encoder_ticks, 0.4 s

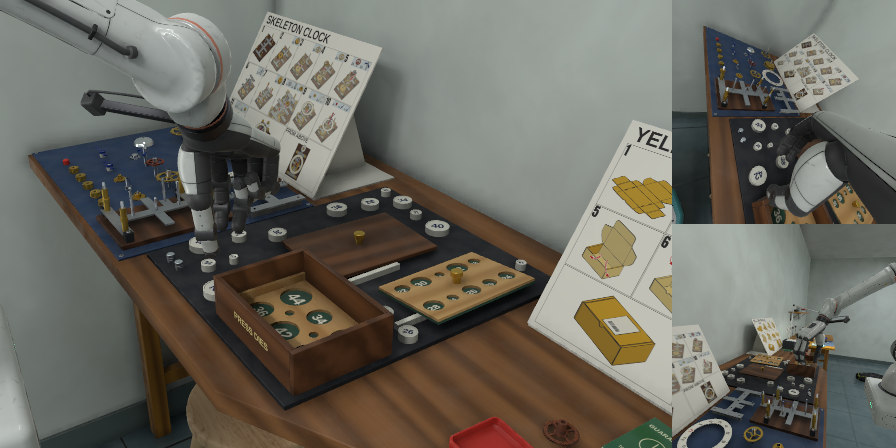R joints 8 -11 133 29 53 -100, 463 62 115, -1 -2 -100, 65 76 -2, 53, tips 21 29 177, 33 104 178, 9 103 178, -14 57 94, -30 56 85. Torso joints 469. Base. Camera 178 -754 555, 44 78 -45, 87 -49 1
2142,1921,3565,2383,2653,913,53,21,29,177,33,104,178,9,103,178,-14,57,94,-30,56,85,469,0,0,2048

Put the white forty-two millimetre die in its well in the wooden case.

2137,1928,3575,2417,2640,885,54,21,29,177,33,104,178,9,104,178,-14,57,94,-30,56,85,469,0,0,2048
